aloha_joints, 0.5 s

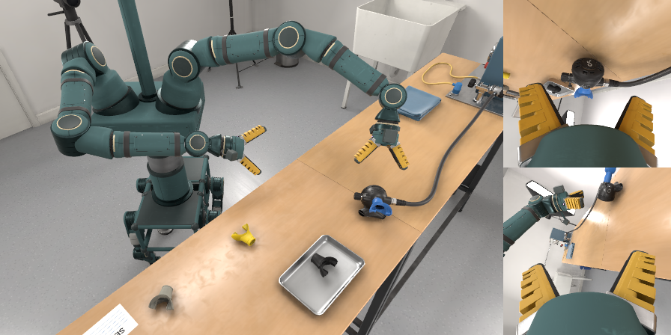R joints -5 99 62 91 38 -6 103, 378 429 132, -9 97 -21, 55 -13 -82, 87. L joints 77 50 29 49 5 59 -79, 437 763 119, 57 -14 -81, 17 98 -6, 87. Torso joints 178. Camera 1168 415 781, -74 -2 -67, -1 100 -2
[1.342, 0.873, 0.501, 0.861, 0.091, 1.034, -1.383, 1.00, -0.083, 1.731, 1.078, 1.584, 0.657, -0.104, 1.802, 1.00, 0.178]

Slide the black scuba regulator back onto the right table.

[1.361, 0.820, 0.507, 0.861, 0.102, 1.092, -1.374, 1.00, -0.083, 1.731, 1.079, 1.585, 0.658, -0.105, 1.802, 1.00, 0.178]
